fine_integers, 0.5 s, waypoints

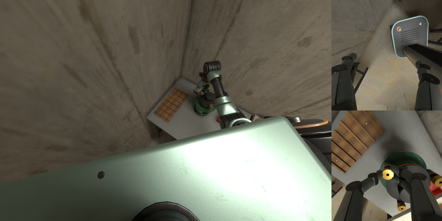R 508 -363 194, -1 0 -100, 3 -100 0, 14, tips 0 -16 145, 12 15 146, -12 16 146. L 70 275 53, 0 0 -100, -27 -96 0, 126, tips 0 75 146, 12 -74 147, -12 -74 147. Base. Camera 112 -14 867, 42 -10 -90, -23 -97 0
50841,-36325,19388,-31362,-532,94,1432,0,-1594,14482,1151,1505,14584,-1151,1591,14591,7019,27510,5328,-31115,4258,12,12610,0,7497,14555,1151,-7362,14675,-1151,-7388,14679,0,0,0

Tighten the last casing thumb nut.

50938,-36486,19369,-26587,16667,63,35,0,-33,13799,1152,379,14190,-1151,345,14117,7025,27502,5331,-31106,4258,8,12610,0,7516,14544,1151,-7410,14652,-1152,-7399,14671,-9,-8,-1
